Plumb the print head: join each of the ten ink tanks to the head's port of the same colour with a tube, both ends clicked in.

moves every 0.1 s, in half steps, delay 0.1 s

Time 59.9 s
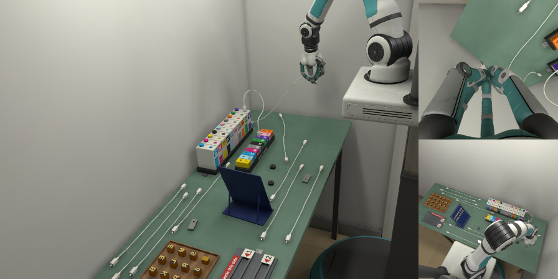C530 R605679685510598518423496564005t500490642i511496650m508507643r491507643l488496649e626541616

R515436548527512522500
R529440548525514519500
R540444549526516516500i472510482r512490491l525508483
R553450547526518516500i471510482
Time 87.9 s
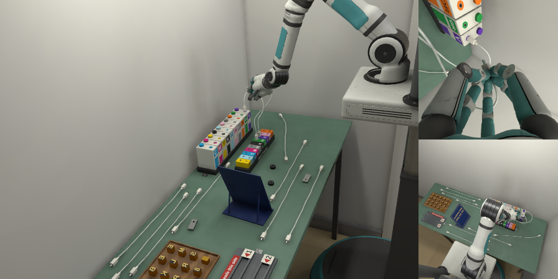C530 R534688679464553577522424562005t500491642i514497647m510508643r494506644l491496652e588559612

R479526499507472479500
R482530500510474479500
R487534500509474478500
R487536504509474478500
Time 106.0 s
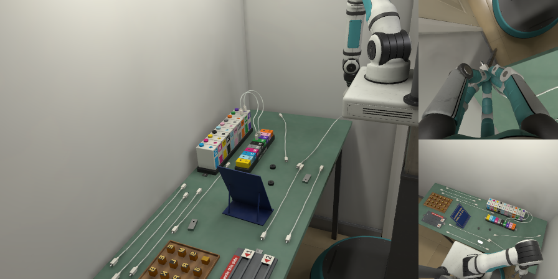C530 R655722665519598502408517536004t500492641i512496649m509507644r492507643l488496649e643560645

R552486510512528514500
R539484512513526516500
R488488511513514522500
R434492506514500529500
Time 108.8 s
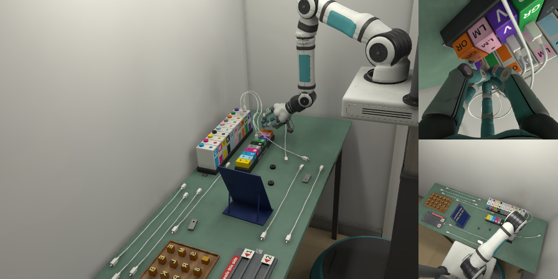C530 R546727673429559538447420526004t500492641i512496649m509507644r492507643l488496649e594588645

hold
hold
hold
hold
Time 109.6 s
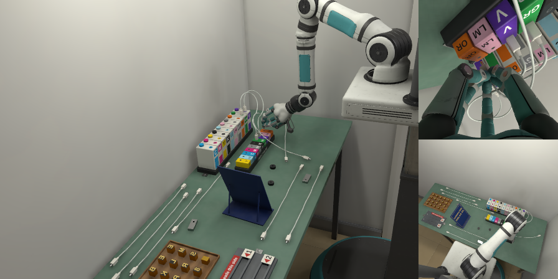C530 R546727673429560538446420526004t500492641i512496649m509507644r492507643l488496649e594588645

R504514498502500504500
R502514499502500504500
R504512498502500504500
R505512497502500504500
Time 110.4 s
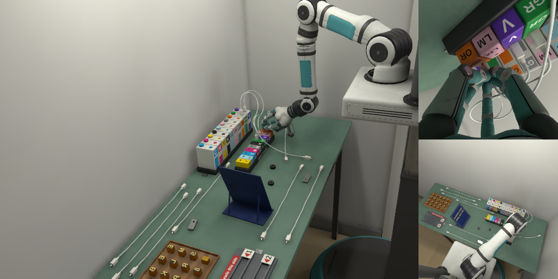C530 R546731673426555539451416524004t500493641i512497649m508508644r492508644l488497649e594594647

R506522495501500502500t500511493i465510471m483480481r517481481l536511471
R508524494499500503500t500511493i464510471m483480480r517480481l536510470
R508522494499500503500
R507522492500500500500m483479480r517479480
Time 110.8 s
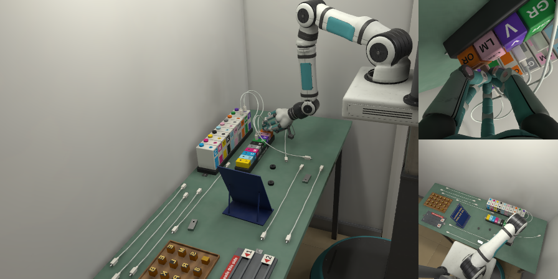C530 R547732673424552540453415523003t500496640i512498648m508509644r492509644l489498649e594598648

R507524492499500498500l536509470
Rr518478480
R509522491i464509471
Rt500503498l537509470
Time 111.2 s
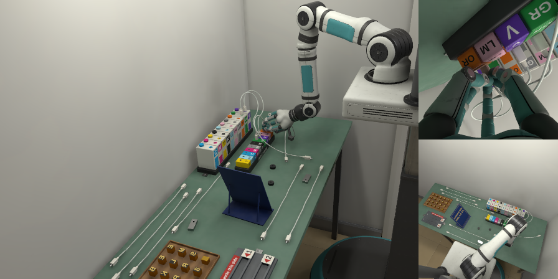C530 R547732673423549541456413521002t500501636i511499648m508510644r492509644l489499649e594600649

hold
R507520492i464509470m482477479
R504512496491500487500t500503498
R499502498488500481500i463509470
R495496503492500484500l538509470
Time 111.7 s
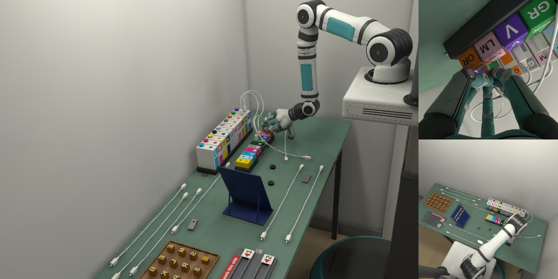C530 R547732673425553539452415523001t500501637i511499649m508510644r492509644l489499649e594599648

R493490504i464509471m482478480l537509471
R496490504t500499501i473507479m487484487r513484487l528507479
Rt500490506i491502491m496497497r504497497l509502491
Rt500483509i505498497m503507502r498507502l495498497
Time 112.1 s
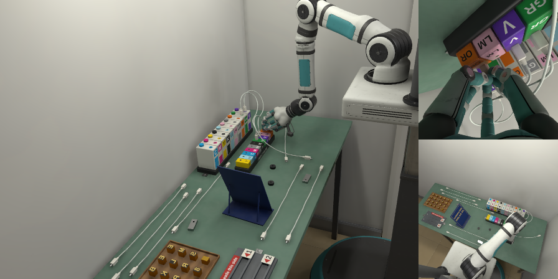C530 R546731673428558538448419525000t500499637i512497649m508507644r492507644l489497649e594593646

Rt500481510i507498498m503509503r497509503l493498497
Rt500483508i507498498m504510503r496511503l493498498
R498498501t500495502i504499500m502509503r497509503l496499500
Ri501499501m501503501r499503501
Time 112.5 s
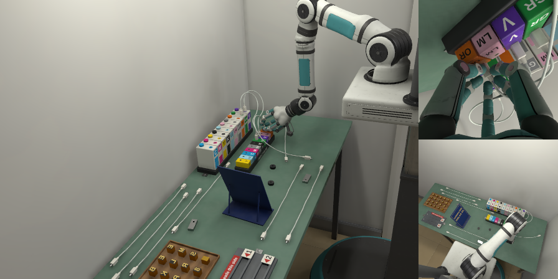C530 R546731673428558538448418525020t500481647i517495646m511514646r489514646l483494646e593593646

R504498498t500502499m500499500r500499500l500500501
R513490494t500502499
R525480487t500500499i501500499m501500499r499500499l499500500
R540468478t500498500i502499500r499501500l498499500
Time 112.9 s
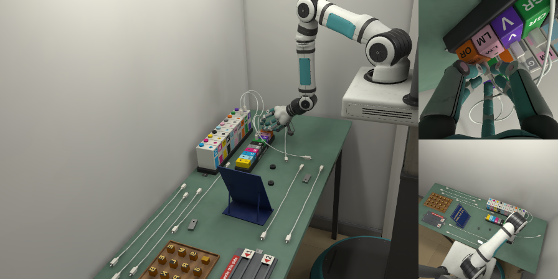C530 R547730673428558538448419525023t500481647i518494647m512516647r488516647l481494647e594592646

R547462474t500497500m501502500
R532474484
R511490495i501500500l499500500
hold
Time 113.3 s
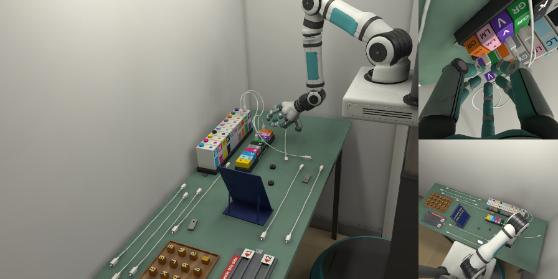C530 R555724669428558538448419525027t500478646i520493647m513518646r487517647l480493647e598586646

R500500500
R502494499
R504468498
R503440496500500496500
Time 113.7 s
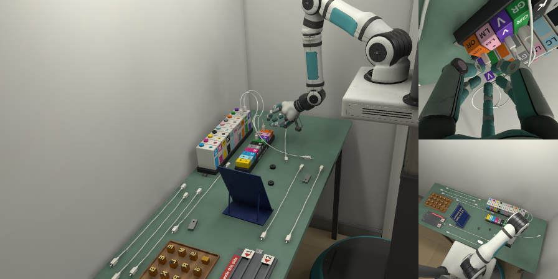C530 R554723669428558538448419525027t500478646i521493647m513518647r487517647l479493647e599585646

R502418495499500485500
R502406495498500479500
R501404493499502476500
R502404490498504474500
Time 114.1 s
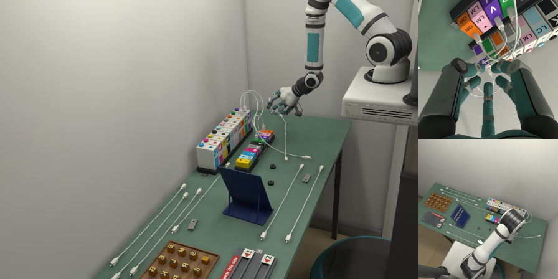C530 R555704668435566538439425526027t500478646i521493647m513518647r487517647l479493647e603565635

R505406479495504473500
R510410466492502471500
R516430452489500470500
R520454441487498469500
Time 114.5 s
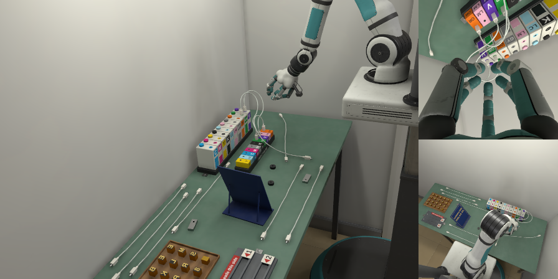C530 R556685662452580536425441530027t500478646i521493647m513518647r487517647l479493647e613543612

R520480438487496469500
R518498442486494467500
R514512448484494468500
R512522456485494470500
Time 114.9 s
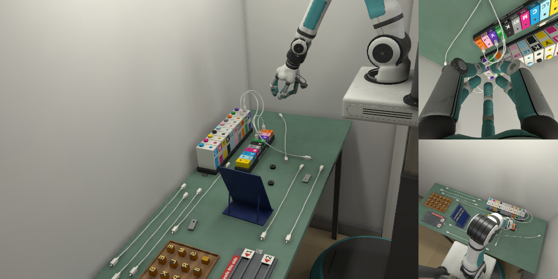C530 R561681648472593525412465532027t500478646i521493647m513518647r487517647l479493647e620536599

R511530463485496470500
R509532469485500470500
R508536476483502471500
R506540481483504471500
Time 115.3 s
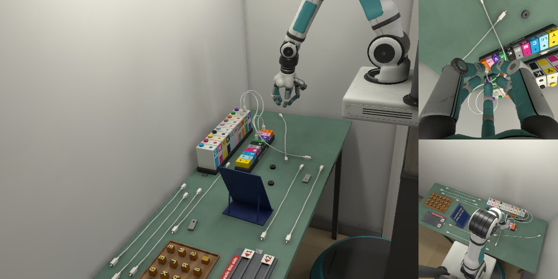C530 R564688640494599514406490533027t500478646i521493647m513518647r487517647l479493647e613539600

R505542484484504472500
R504544487484506472500
R504546491484506472500
R503546492484506472500
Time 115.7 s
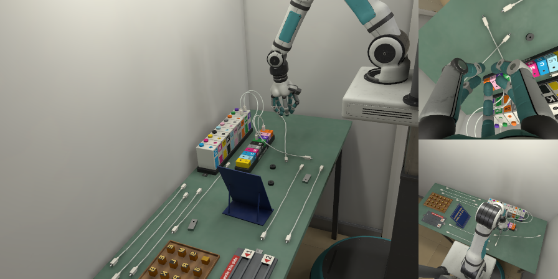C530 R565698636517599501408515537027t500478646i521493647m513518647r487517647l479493647e600547607

R504548494484508472500
R504550494484508472500
R505552493484508472500
R505554493482508473500
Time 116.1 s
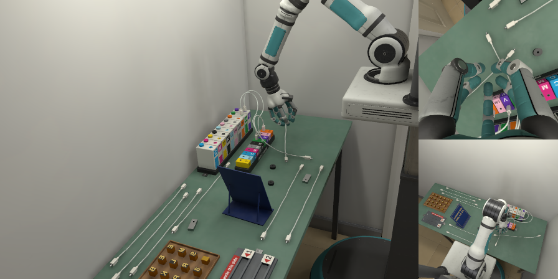C530 R566709634538592487416540538027t500478646i521493647m513518647r487517647l479493647e587561614

R507558492482508473500
R509560491483510475500
R512562492487508479500
R516560492492504488500
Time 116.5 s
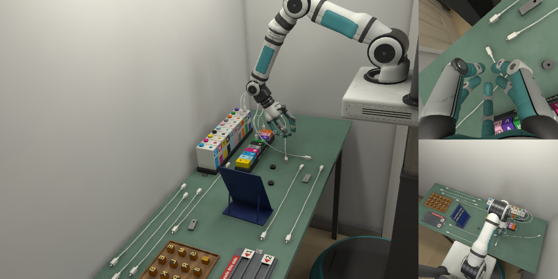C530 R568722632554580472429561537027t500478646i521493647m513518647r487517647l479493647e577581621

R514542493
R507516496500500500500
hold
hold
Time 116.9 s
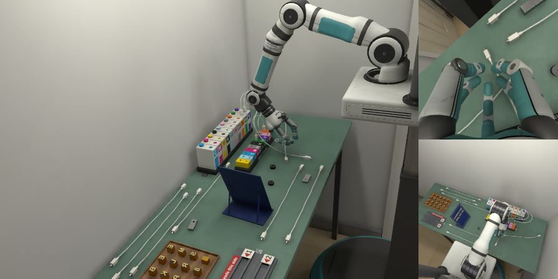C530 R570730630557577470432564536027t500478646i521493647m513518647r487517647l479493647e574591624

hold
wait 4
R521516492500502500500
R540534482500506500500
R547542478500508500500
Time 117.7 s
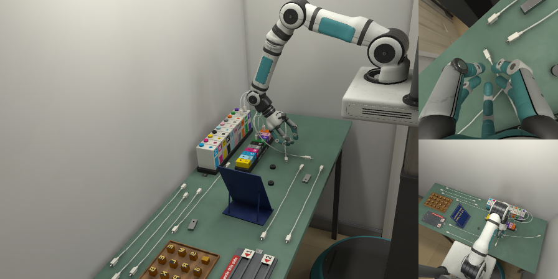C530 R571731630556577470432564536027t500478646i521493647m513518647r487517647l479493647e574591624

R546540479501506502500
R546540479501506502500
R544540480500506500500
R529542487500504500500
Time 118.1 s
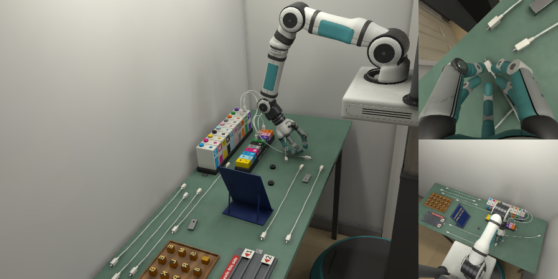C530 R581741625554577467434564540027t500478646i521493647m513518647r487517647l479493647e574596627

R513542494
R504536498
R505532497r499505502
R509526496m503510505r497510504
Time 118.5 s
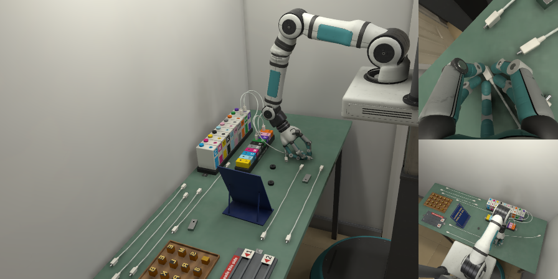C530 R584748624554577466435563542018t500478646i521493647m512509642r488508643l479493647e573602628

R511524495t500501500i498501500m501512506r500512506l502501500
R513522494t500505500i495502500m499509506r502509506l505502500
Rm498509506r502509506
Rt500499500i494502500m497509506r503508506l506502500
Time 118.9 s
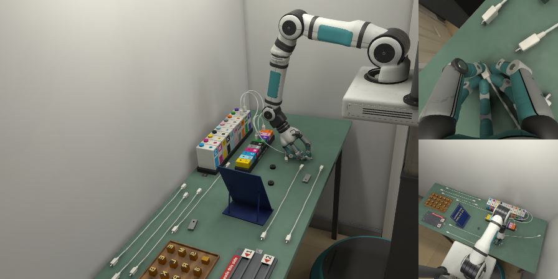C530 R583749624552579467434562542014t500478647i520493647m511503641r488503641l479493647e573602629

Rt500499499i493503499m500512505r500512505l507503499
Ri493504499l508504499
Ri492505498l508505498
Ri492506498l508506498
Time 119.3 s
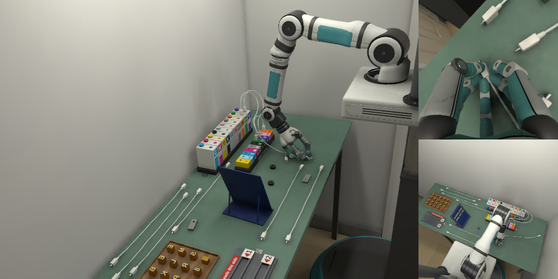C530 R583750624553578467434563542012t500477647i516492648m510502641r490502641l483492649e573603629

Ri492506498l509506498
Ri491506498l509506498
Ri490507499l511507499
Rt500503498i491507495m499508503r502508503l509507494
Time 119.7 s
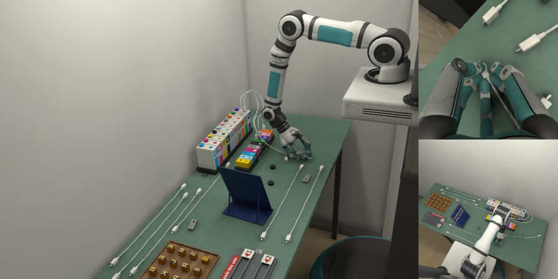C530 R583749624553578467434563542013t500478647i513492650m510503641r490503642l487491650e573603629

Rt500509496i485509489m494502499r506502499l516510488
Rt500513494i478512482m490496495r510496495l523513482
Rt500512495i476513482m489495495r511495495l525514482
Rt500511495
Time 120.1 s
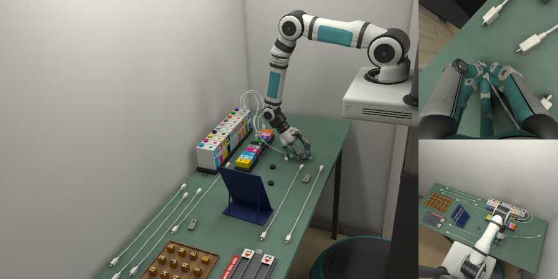C530 R583749624553578466434563542009t500482645i512491649m509503641r491503641l488491649e573603629

R513518494t500510495i478512484m491496495r510496495l523513483
R513506494t500506497i483510489m494501499r507501499l517511489
R513490494t500503499i487509492m496504501r504504501l513509492
R511468495t500503499i486509491m495502500r505502500l515509491
R505446497t500502499i484507490m494498498r506498498l517507490
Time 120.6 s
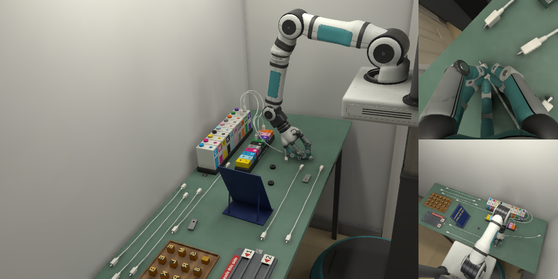C530 R585748623554577466435563541009t500485644i512495649m509507643r491507643l488495649e573602628

R502434499t500503499i482506489m493496496r507496496l518507489
R502438499i481507488m492495495r508495495l519507488
R501464502t500504498i480507488m492494495r508494495l520507487
R501488502t500504498i479507487m491493494r509493494l522508486
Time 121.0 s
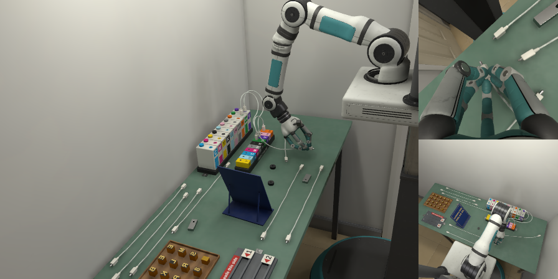C530 R585735623554577466435563542008t500487643i512496649m509507643r491507644l488496649e576590627

Rt500505497i478508485m491492493r510492493l523508485
Ri477508484m490491492r510491492l524508484
Rt500505498i475508484m489490492r511490492l525509483
Rt500505498
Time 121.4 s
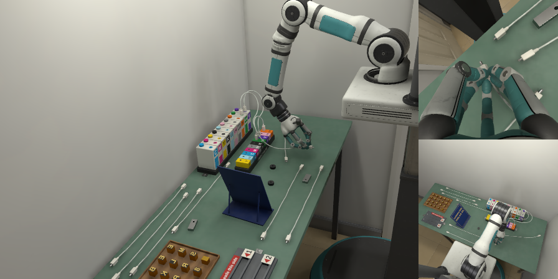C530 R585734623554577466435564541006t500489642i512496649m509507643r491507643l488496649e576589626

Rt500504498i475508483
R502502499t500504498i475509483m489490491r511490491l526509483
hold
hold
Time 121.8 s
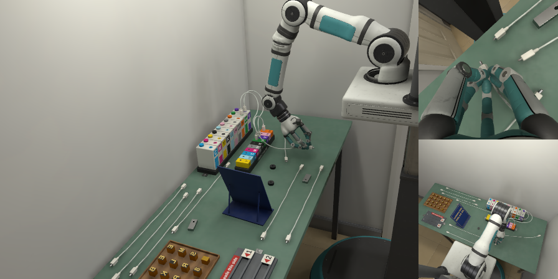C530 R585735623554577466435564541005t500490642i512496649m508507644r491507644l488496649e576589626

hold
R501468502501502502500
R498438505503504505500
R499422507507508514500
R499420507512512523500
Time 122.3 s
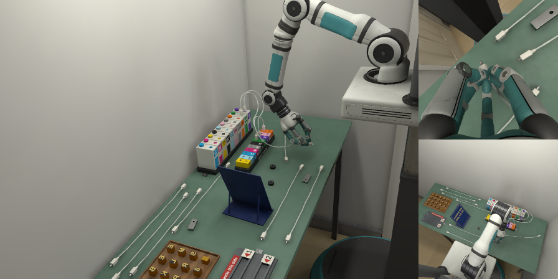C530 R584728623552579466434562543005t500491641i512496649m508507644r492507644l488496650e579582625

R497422508516514528500
R496426509516516528500
R496430509515514526500
R494436510518514527500
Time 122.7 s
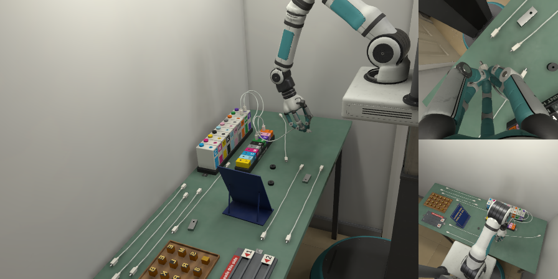C530 R582711625532590471429543556004t500491641i512496649m508507644r492507644l488496650e593560620

R491440513520514526500
R488444517520512526500
R484450521520512526500
R481454525520512526500
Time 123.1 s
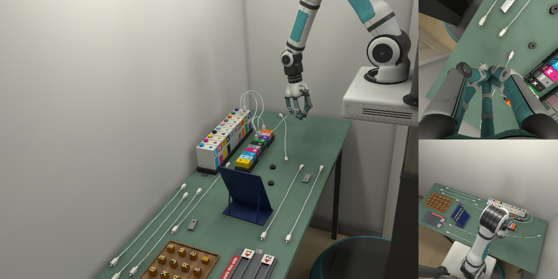C530 R579698629510598483429519568004t500491641i512496649m508507644r492507644l488496650e607545610

R479458529522510525500
R473462531522510525500
R467468537523512524500
R462472544523512524500
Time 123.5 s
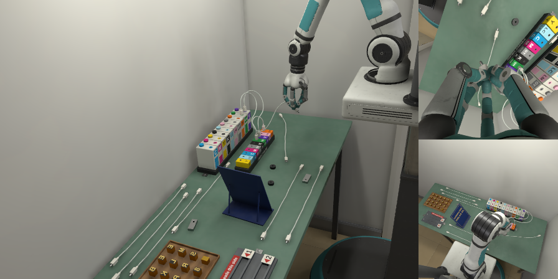C530 R573689635490599499434494575004t500491641i512496649m508507644r492507644l488496650e617538603

R455478549525508523500
R451482554527506522500
R444488553529502521500
R437492554529500521500
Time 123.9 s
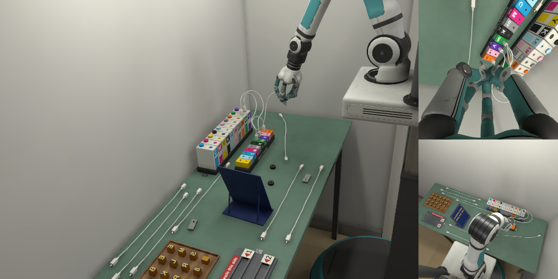C530 R564684645475595517442471576004t500491641i512496649m508507644r492507644l488496650e619537601

R431498550528502520500
R429504545528502520500
R424514540525502519500
R419524534524504517500
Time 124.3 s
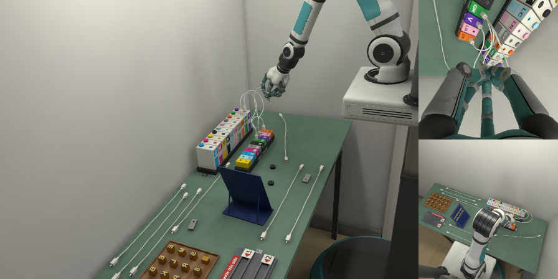C530 R547683659460583539450445567004t500491641i512496649m508507644r492507644l488496650e610542605

R420534529524504517500
R424544527523504515500
R436558523521506512500
R448570522518506509500
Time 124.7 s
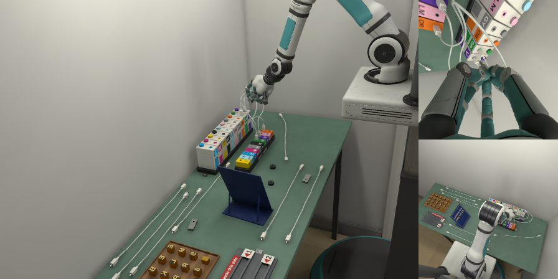C530 R529690666453569554460428557004t500491641i512496649m508507644r492507644l488496650e594554610

R458570528517506507500
R466564535515506508500
R474548533509504504500
R480532528
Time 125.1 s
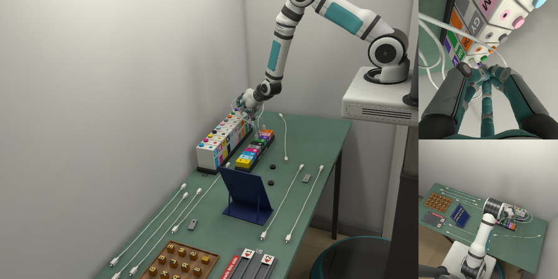C530 R518705673452559565467419548004t500491641i512496649m508507644r492507644l488496650e579572615

R490516516
hold
R503498501
hold
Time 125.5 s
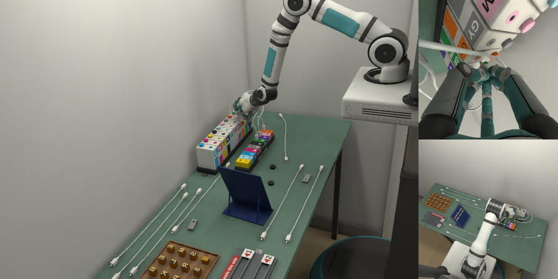C530 R515710677452558566467418548004t500491641i512496649m508507644r492507644l488496650e577578618

hold
hold
hold
R503496501
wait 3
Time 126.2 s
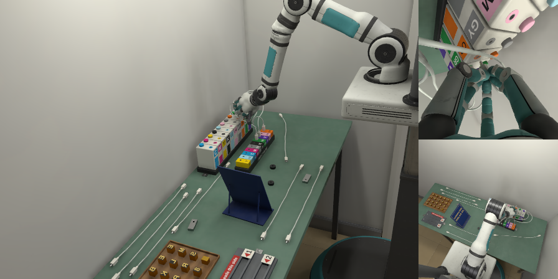C530 R515709677452558566467418548004t500491641i512496649m508507644r492507644l488496650e577578618

R504506498502500504500
R504514498
R504516498504500503500
R504514500
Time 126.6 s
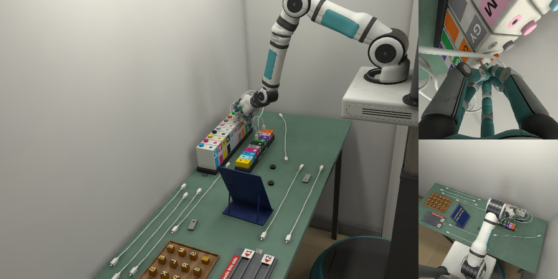C530 R515711677451556567469417547004t500491641i512496649m508507644r492507644l488496650e576579618

R505514497503500501500
R507514496503500501500m489489491r511489491
R507514496501500502500i474508483
hold
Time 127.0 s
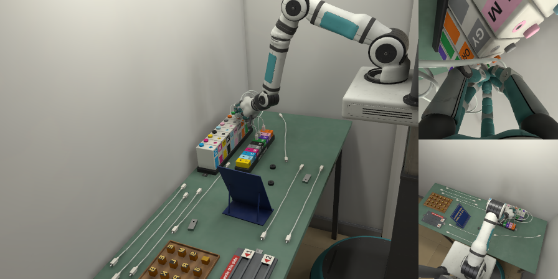C530 R515713677450553569470415544004t500492641i512497649m508507644r492507644l488497649e574582618

Rt500502499
Rt500502499l527508483
Rt500505498i471509479m486486488r514485488l530509479
R507516496499500498500t500510494i464511471m482480481r518480481l537511471
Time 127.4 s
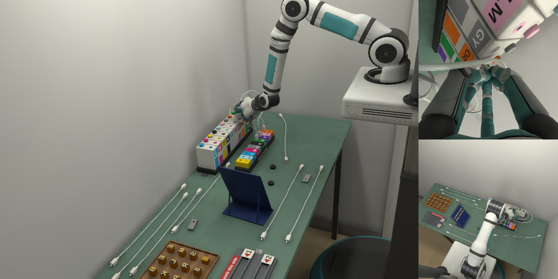C530 R515713677450552569471415544004t500492641i512497649m508507644r492508644l488497650e574583618

R507524496500500500500t500510493i463512470m482479480r518479480l539512470
R509528496500500500500i461512470m481478479r519478479l541512470
R511532495502500499500
R511534495t500502499
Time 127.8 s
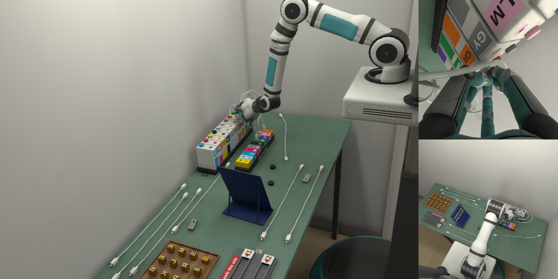C530 R516714676449550570473413541000t500500636i512498650m509508645r492508645l489498651e573585619

R511528495499500498500t500502499i460511469r518477478l541511469
R511528495i459511469m481476477l542510469
Rt500502499i458511470m480476477r518475477l543510469
Ri457511470m480475477
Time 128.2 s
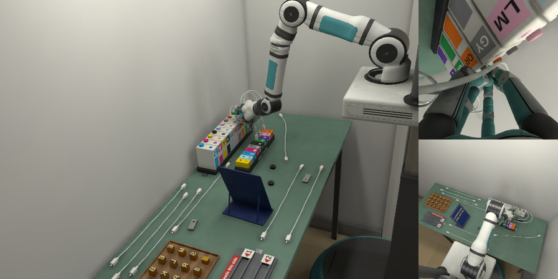C530 R516715676448547572474412539001t500501636i512499651m509510646r493510645l490500651e572588619

Rt500502499i456511469l544510468
Rt500502499i455510468m480474476r519473476
Ri455510467m480473475l545509467
Rt500502499
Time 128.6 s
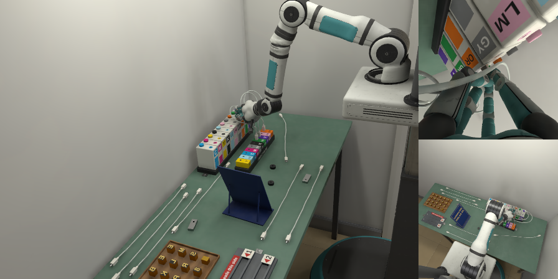C530 R516715676448547572474412539003t500502636i511501652m508511646r493511646l489501652e572588618

Ri455510467m480472475r519472475
Rt500502499l546509466
R505522502492500493500t500503499i454510466
R503512505486500489500m479472475r520472475
R501510506487500491500r520471475
Rt500504497m479472474l546510465
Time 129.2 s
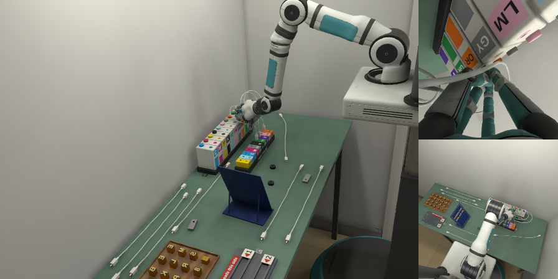C530 R516715676449550570472414542002t500502637i511500652m508510647r493510646l489500652e573586619

Ri454512465m479472474r520472474
R501500502500500500500
hold
Rt500506496l547512465
